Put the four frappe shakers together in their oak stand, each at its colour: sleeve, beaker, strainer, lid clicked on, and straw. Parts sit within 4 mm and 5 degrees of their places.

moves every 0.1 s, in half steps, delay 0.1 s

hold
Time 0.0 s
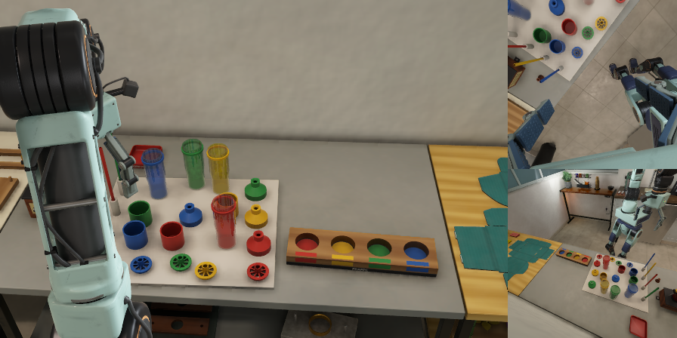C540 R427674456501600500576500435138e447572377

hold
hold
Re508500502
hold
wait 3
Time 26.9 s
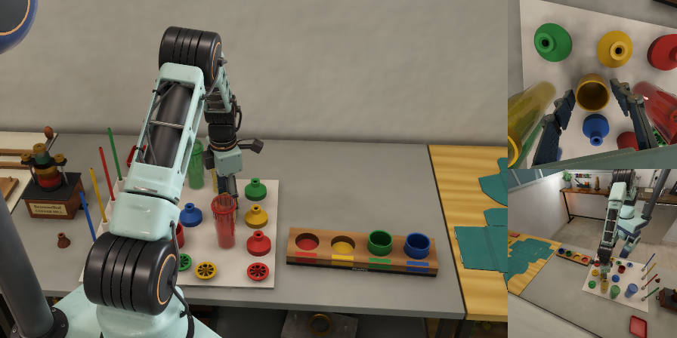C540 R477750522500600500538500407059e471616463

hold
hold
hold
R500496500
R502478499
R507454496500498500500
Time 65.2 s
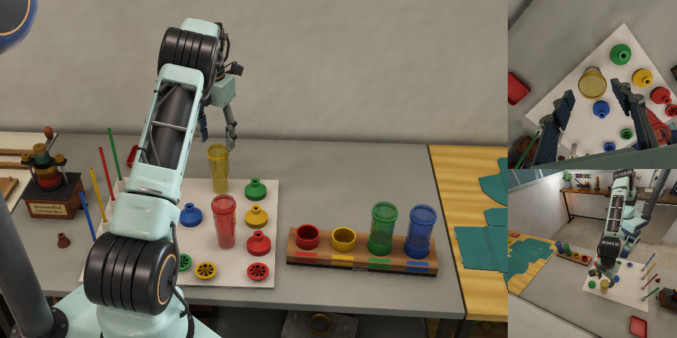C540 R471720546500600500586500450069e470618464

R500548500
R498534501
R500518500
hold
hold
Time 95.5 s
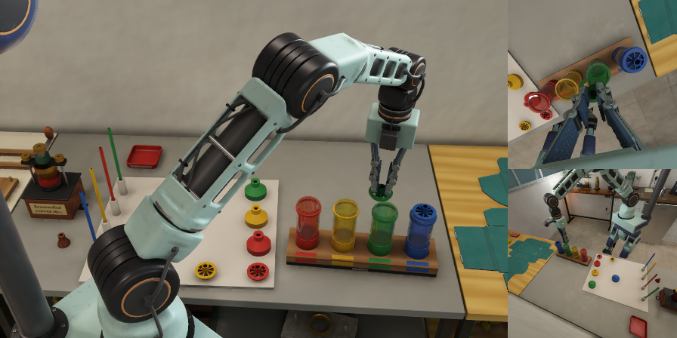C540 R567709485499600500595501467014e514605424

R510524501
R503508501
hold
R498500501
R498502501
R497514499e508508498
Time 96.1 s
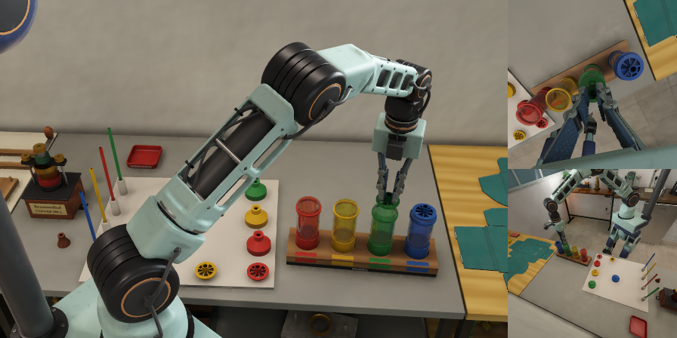C540 R569712485500600500594500467014e515607425

R497528499
R497530499
R497520499
R498514501
R500510500
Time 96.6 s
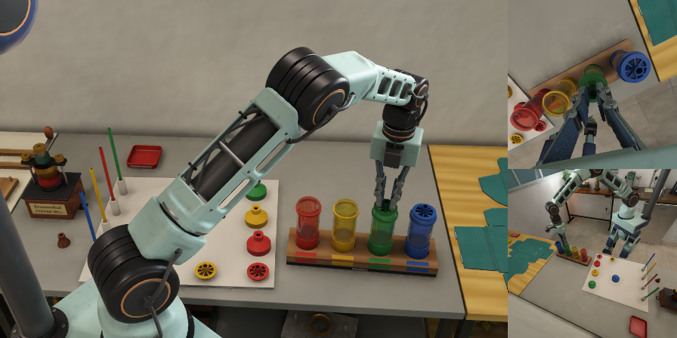C540 R568718485500600500594500467014e517609426

hold
hold
R500502500500500500512
hold
hold
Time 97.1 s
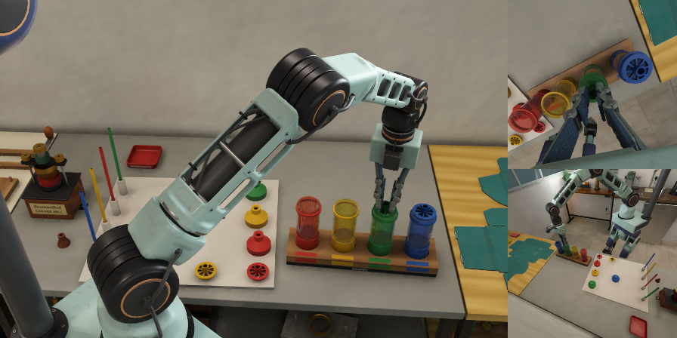C540 R568719485500600500594500467020e517610426

hold
R500498500
R500482500
R496464500
R477444497
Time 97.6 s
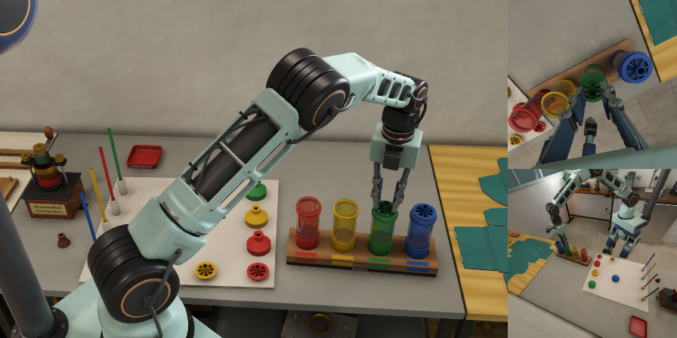C540 R568716485500600500594500467026e516608425

R454436492
R427442489
R407462487
R395488487
R392508486
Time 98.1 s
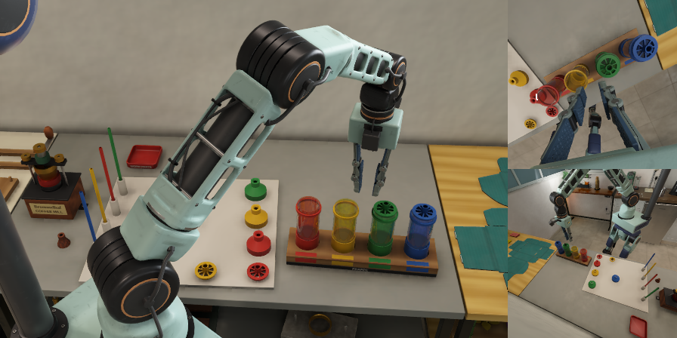C540 R551703483501600501594499467027e502592419

R394522485
R397528486
R398534488
R398538488
R400538487498502501500
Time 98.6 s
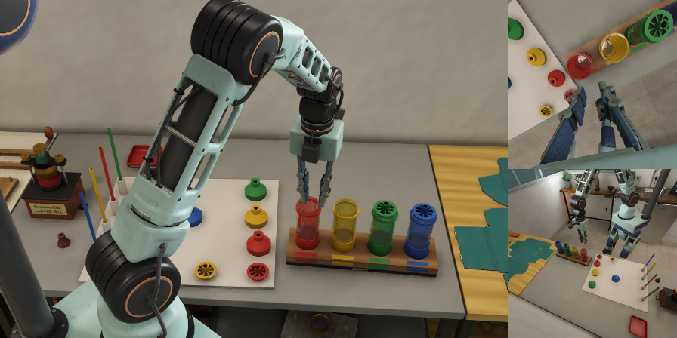C540 R522710479501600501594499467026e490584418

R400538487
R398538488
R400538487
R400540487
R401542488
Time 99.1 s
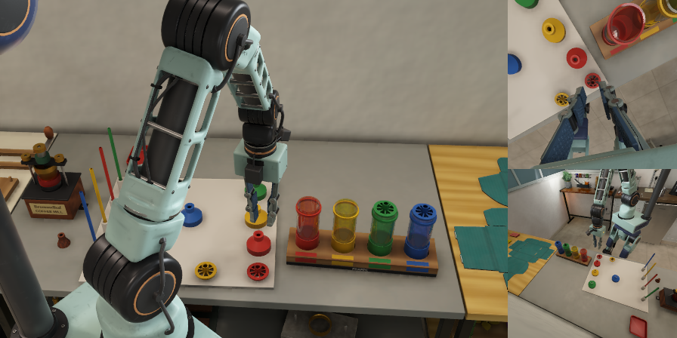C540 R497720476501600500594499466026e483583422

R403548489
R408558489
R418570490
R432576491
R458568495
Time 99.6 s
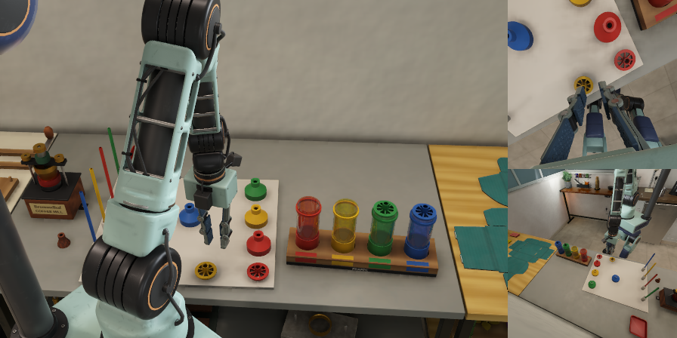C540 R470737473501600500594499466027e471589439

R481552495
R495526499
R500508500
hold
hold
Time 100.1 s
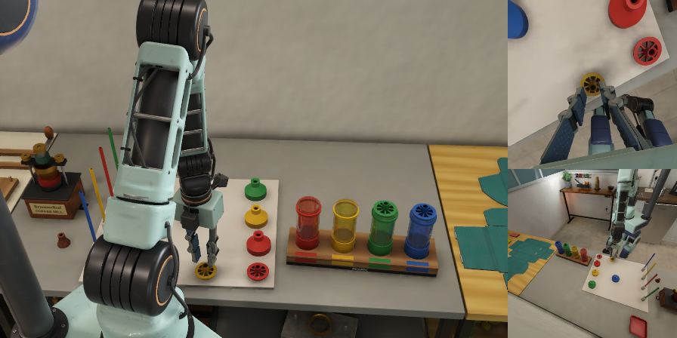C540 R466746473500600500594500466027e469593445

R500518500
R500534500
R500534500
R500524500
R502514499
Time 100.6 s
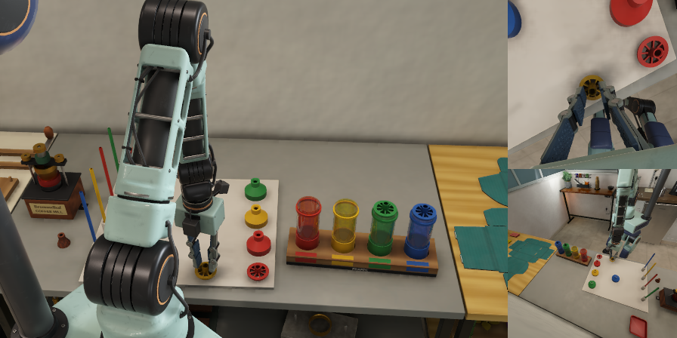C540 R466752473500600500594500466026e468598450

hold
hold
hold
R498498501500500500484
hold
R500500500
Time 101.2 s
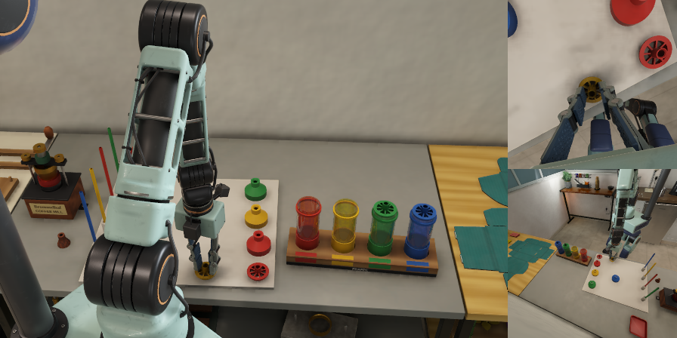C540 R466753473500600500594500466024e468599451

hold
hold
hold
R500488500
R503468501
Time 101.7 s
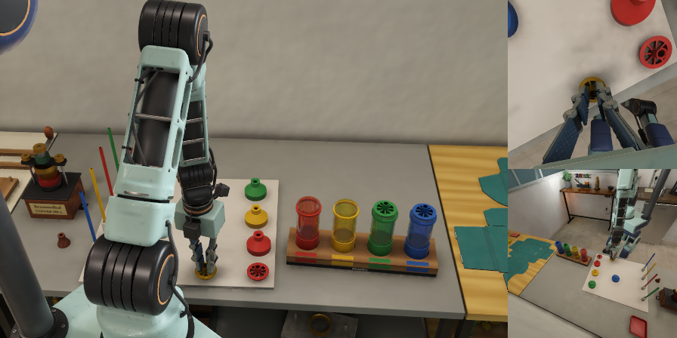C540 R466753473500600500594500466014e468598450

R516442504500502500500
R539420507500504500500e547450429
R557414511498506501500e555452419
R573418513498506501500
R579428516498508501500
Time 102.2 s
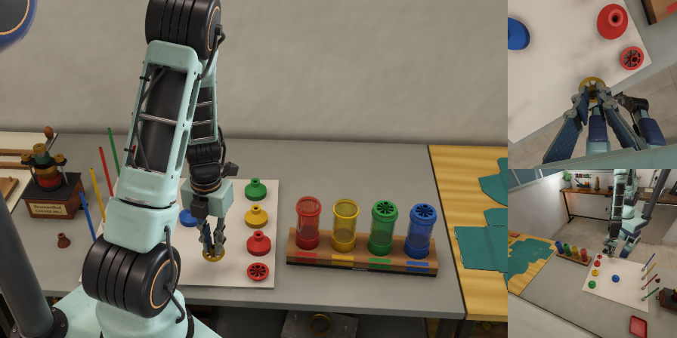C540 R475735474500600500593500463014e477586432

R587432519500508500500
R592438518500508500500
R592442518500508500500
R592444518500508500500
R594444519500510500500
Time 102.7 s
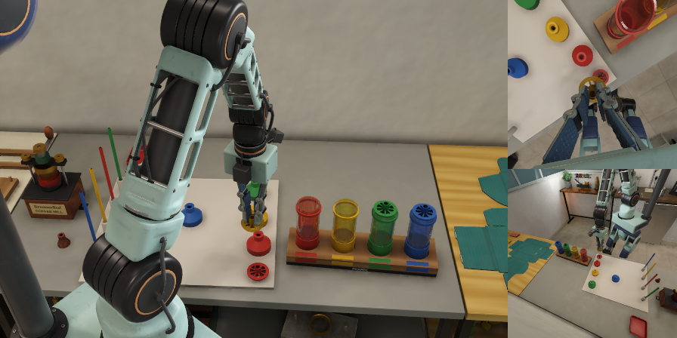C540 R499717479500600500590500456014e485583421

R596446518500510500500
R597450520500508500500
R600460521501508497500
R605472522501508497500
R605494522502508499500
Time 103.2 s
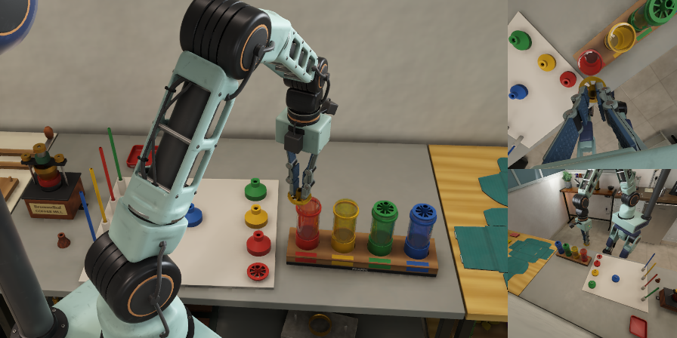C540 R523704483500600500586500450014e490585419

R602524520500506500500
R581542515499504498500
R551546512
R524534505502502496500
R508518502
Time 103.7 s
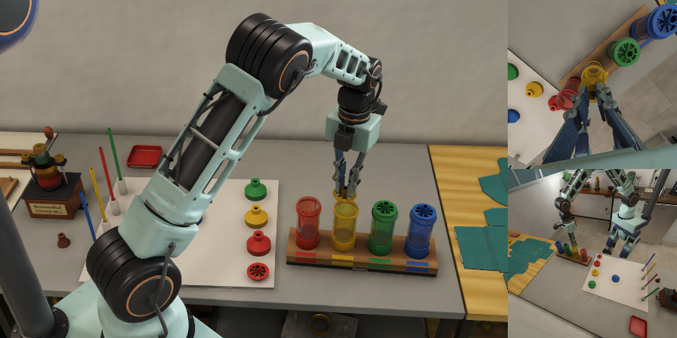C540 R546710488499600499584500445014e504596426

hold
hold
hold
R499514498
R499528498
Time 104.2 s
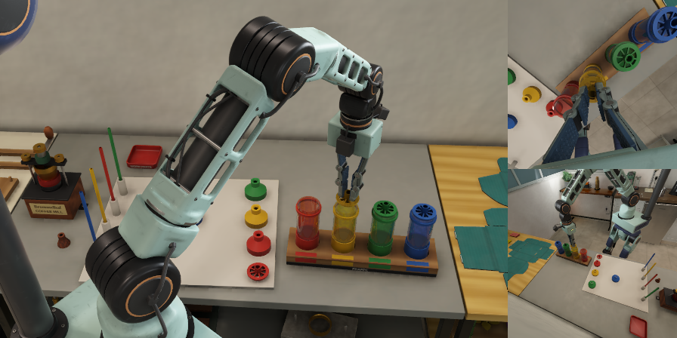C540 R547712488501600500583500445014e505598426

R500528500
R498520501
R498514501
R500510500
hold
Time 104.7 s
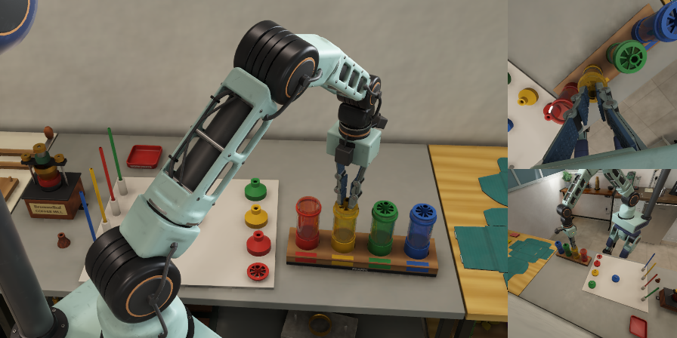C540 R547718488500600500583500445014e506600428

R500504500
hold
hold
R500500500
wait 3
R500500500500500500512
hold
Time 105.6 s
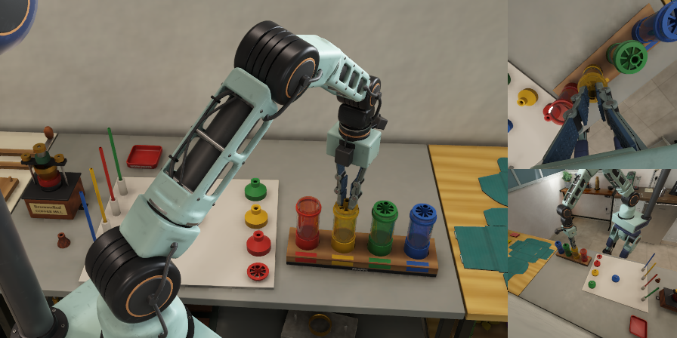C540 R547718488500600500583500445015e506600428

hold
hold
R500494500
R500478500
R491462496
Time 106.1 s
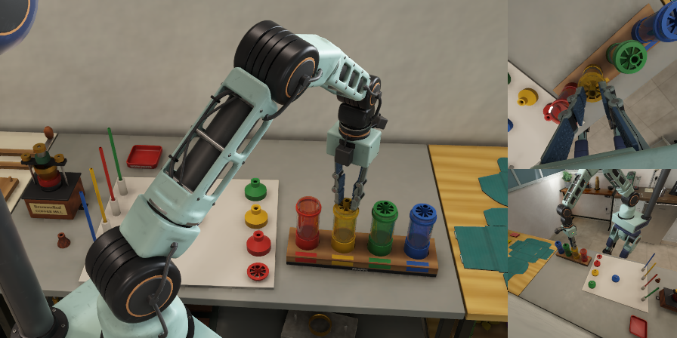C540 R547716488500600500583500445027e505599427

R466450490
R441452481500498500500
R417470472
R405500468498498501500
R403528469498496501500
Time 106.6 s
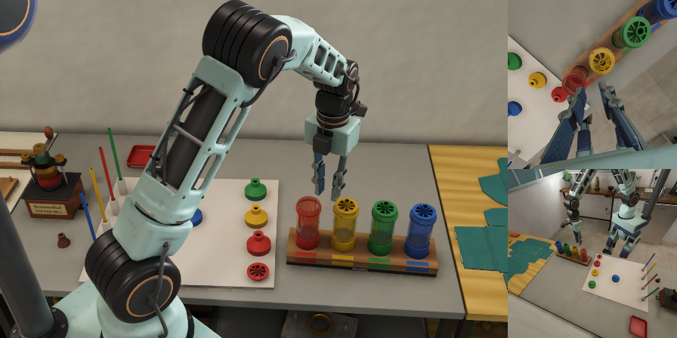C540 R530708482501600501584500446027e493587421

R408550470
R416564470499498503500
R419572473499498503500
R426578476500496500500
R430584476500496500500
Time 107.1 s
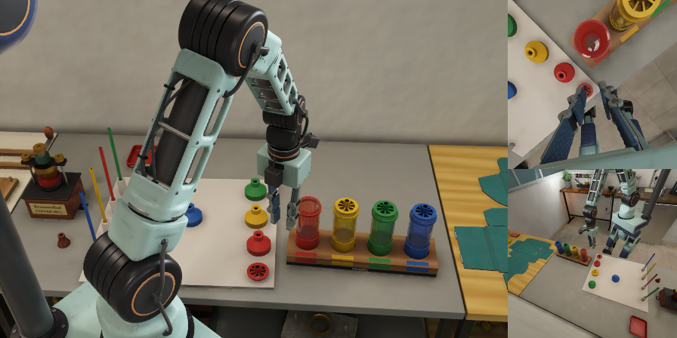C540 R509723476500600500585500448027e489586423

R439588478
R455584482
R472570488500498500500
R488548495
R497522499
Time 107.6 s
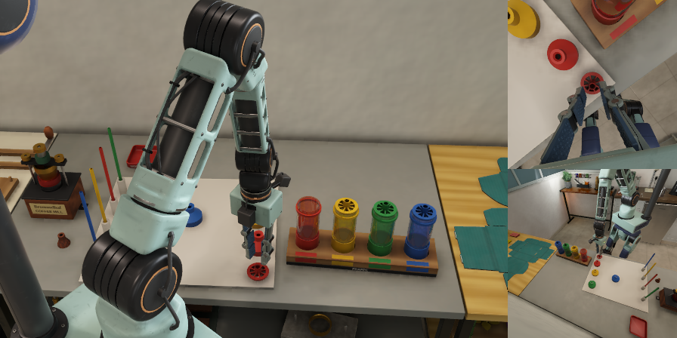C540 R496746471500600500587500450027e488595438

hold
hold
R500516500
R500532500
R500534500
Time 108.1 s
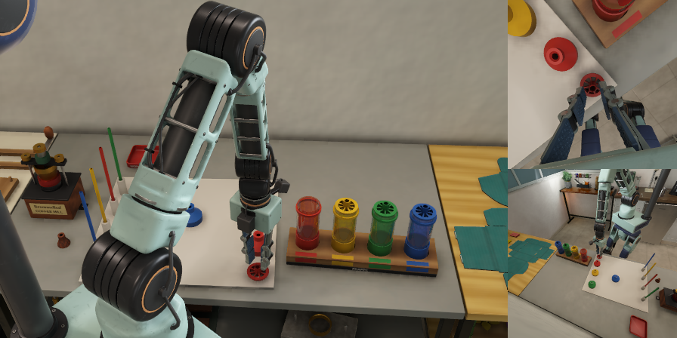C540 R496750471500600500587500450027e489598441

R500526500
R500514500
hold
hold
hold
R500500500500500500484
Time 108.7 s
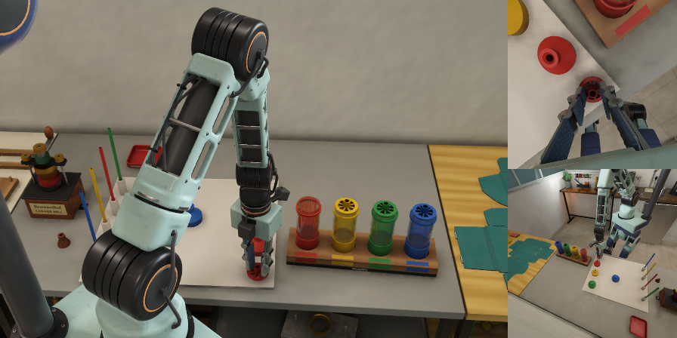C540 R496753471500600500587500450027e489601444

hold
hold
hold
hold
hold
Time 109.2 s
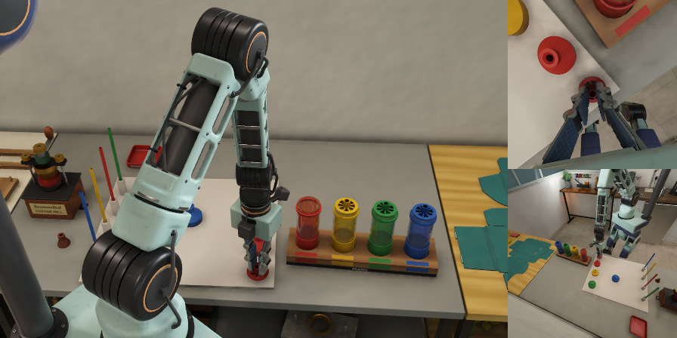C540 R496753471500600500587500450014e489601444

R500488500
R500466500
R504440502
R508414507498502501500
R517400513498504501500
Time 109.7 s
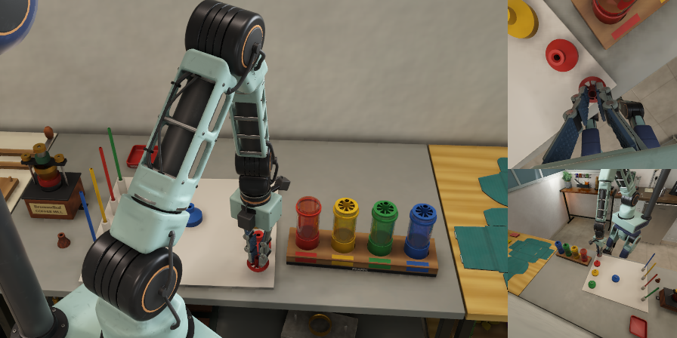C540 R497741472500600500586500450014e487592435

R525396520
R533400525500502500500e494464439
R539404528500504500500e496472449
R549412532e497484467
R557426539499502503500
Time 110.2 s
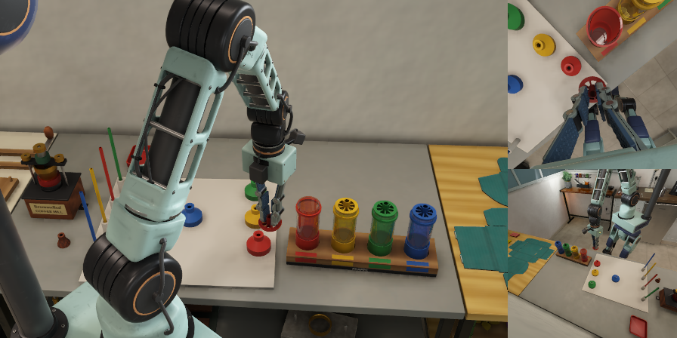C540 R505716477501600500585499447014e485583421

R569452548499502503500
R581484552500504500500
R576512546
R554526533
R532524519
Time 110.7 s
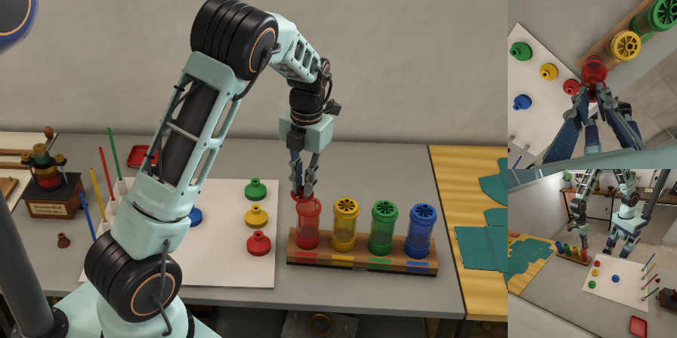C540 R525710490499600499584500445014e494590426

R511512507
hold
hold
hold
R500516500
